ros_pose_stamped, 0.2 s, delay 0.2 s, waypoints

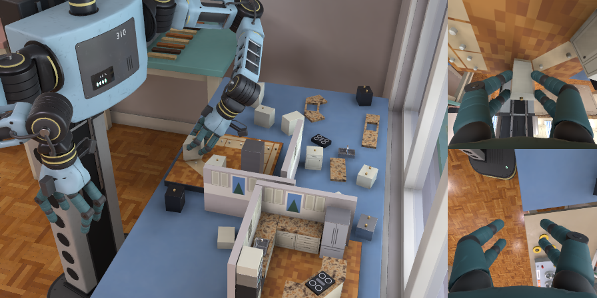R 326 -350 227, 0 0 -100, 99 16 0, 56, tips 19 -36 131, 19 36 131, -19 36 131, -19 -36 131. L 252 151 66, -51 -28 -81, 47 -88 0, 25, tips 19 21 129, 19 -21 130, -19 -27 131, -19 28 131. Base. Camera 950 -786 894, -44 68 -59, 84 54 0
right_pose: {position: {x: 0.3263, y: -0.3503, z: 0.2272}, orientation: {x: -0.647, y: -0.763, z: -0.001, w: 0.001}}
right_gripper: {position: 0.0555}
right_thumb: {thumb_x: 0.0186, thumb_y: -0.0361, thumb_z: 0.1309}
right_index: {index_x: 0.0186, index_y: 0.0357, index_z: 0.1312}
right_middle: {middle_x: -0.0186, middle_y: 0.0363, middle_z: 0.1309}
right_ring: {ring_x: -0.0186, ring_y: -0.0364, ring_z: 0.1309}
left_pose: {position: {x: 0.2524, y: 0.1510, z: 0.0662}, orientation: {x: 0.923, y: 0.233, z: -0.298, w: 0.075}}
left_gripper: {position: 0.0254}
left_thumb: {thumb_x: 0.0186, thumb_y: 0.0206, thumb_z: 0.1292}
left_index: {index_x: 0.0186, index_y: -0.0211, index_z: 0.1297}
left_middle: {middle_x: -0.0186, middle_y: -0.0269, middle_z: 0.1309}
left_ring: {ring_x: -0.0186, ring_y: 0.0276, ring_z: 0.1307}
base: {forward: 0.0000, left: 0.0000, turn_left: 0.000}

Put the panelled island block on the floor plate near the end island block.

right_pose: {position: {x: 0.3265, y: -0.3499, z: 0.2272}, orientation: {x: -0.647, y: -0.763, z: -0.002, w: 0.001}}
right_gripper: {position: 0.0561}
right_thumb: {thumb_x: 0.0186, thumb_y: -0.0364, thumb_z: 0.1311}
right_index: {index_x: 0.0186, index_y: 0.0350, index_z: 0.1303}
right_middle: {middle_x: -0.0186, middle_y: 0.0362, middle_z: 0.1309}
right_ring: {ring_x: -0.0186, ring_y: -0.0375, ring_z: 0.1308}
left_pose: {position: {x: 0.2521, y: 0.1505, z: 0.0615}, orientation: {x: 0.924, y: 0.235, z: -0.292, w: 0.073}}
left_gripper: {position: 0.0301}
left_thumb: {thumb_x: 0.0186, thumb_y: 0.0240, thumb_z: 0.1294}
left_index: {index_x: 0.0186, index_y: -0.0244, index_z: 0.1297}
left_middle: {middle_x: -0.0186, middle_y: -0.0303, middle_z: 0.1307}
left_ring: {ring_x: -0.0186, ring_y: 0.0310, ring_z: 0.1307}
